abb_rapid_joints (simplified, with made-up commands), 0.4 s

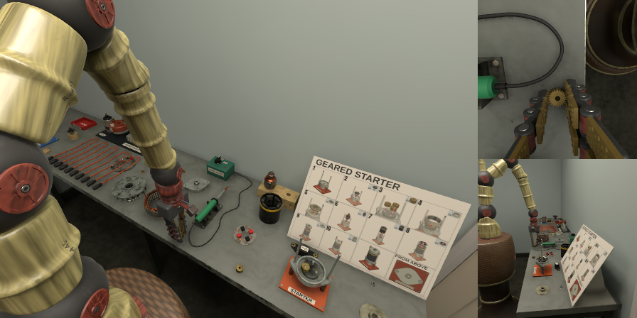R joints -20 5 37 123 0 15 -71, 360 120 22, 0 0 -100, -100 -3 0, 20. Torso joints 198. Base. Camera 40 -297 710, 69 41 -60, 52 -85 2
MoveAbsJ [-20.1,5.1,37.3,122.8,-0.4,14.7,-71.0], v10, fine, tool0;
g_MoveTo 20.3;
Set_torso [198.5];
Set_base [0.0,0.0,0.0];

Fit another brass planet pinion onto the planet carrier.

MoveAbsJ [-20.0,4.6,37.0,123.1,-0.4,15.2,-71.0], v10, fine, tool0;
g_MoveTo 9.8;
Set_base [0.0,0.2,0.0];
